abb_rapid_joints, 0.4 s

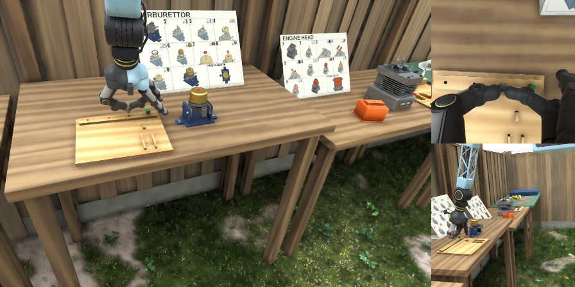R joints 22 76 7 88 -16 -3 82, 793 -183 52, 35 2 -94, 5 -100 0, 6, tips 0 -17 158, 30 101 173, 0 12 160, -30 106 171. Torso joints 903. Camera -36 -156 503, 76 -30 -58, -31 -95 9
MoveAbsJ [22.1,76.2,7.5,88.1,-16.1,-2.9,81.8], vmax, fine, tool0;
g_MoveTo 5.7;
Set_thumb [0.0,-16.6,157.9];
Set_index [30.3,101.1,173.5];
Set_middle [0.0,12.4,159.8];
Set_ring [-30.3,106.2,171.5];
Set_torso [902.5];

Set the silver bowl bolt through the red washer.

MoveAbsJ [24.5,68.6,7.7,93.5,-14.0,-1.1,81.8], vmax, fine, tool0;
g_MoveTo 0.0;
Set_thumb [0.0,-12.6,155.8];
Set_index [30.3,96.6,176.0];
Set_middle [0.0,7.8,157.6];
Set_ring [-30.3,108.6,169.8];
